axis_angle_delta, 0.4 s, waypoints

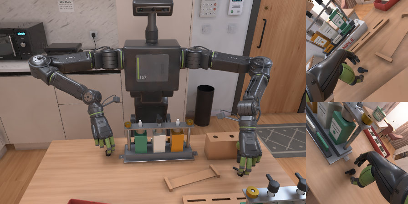R 398 -203 44, -1 0 -100, 90 44 -1, 44, tips 15 17 124, 24 76 125, 7 76 125, -10 40 66, -22 40 59. L 532 326 44, 0 0 -100, -99 14 0, 44, tips 15 -17 124, 24 -76 126, 6 -76 125, -10 -40 66, -21 -39 60. Base. Camera 1160 -41 664, -88 4 -47, 4 100 0

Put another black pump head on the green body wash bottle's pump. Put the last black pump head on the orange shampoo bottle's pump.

right position: 0.0 0.1 -1.2; rotation: -0.01 0.03 1.00 2.0; gripper: 2.1; thumb: 0.0 1.2 0.0; index: 0.0 -1.2 0.0; middle: 0.0 -1.2 0.0; ring: 0.0 0.0 -0.1; little: 0.0 0.0 0.0
left position: 0.1 0.3 -0.6; rotation: -0.44 -0.09 -0.89 1.1; gripper: 2.0; thumb: 0.0 -1.2 0.0; index: -0.1 1.3 0.0; middle: 0.0 1.2 0.0; ring: 0.0 0.0 0.0; little: 0.0 0.0 0.0
base: 0.0 0.0 0.0
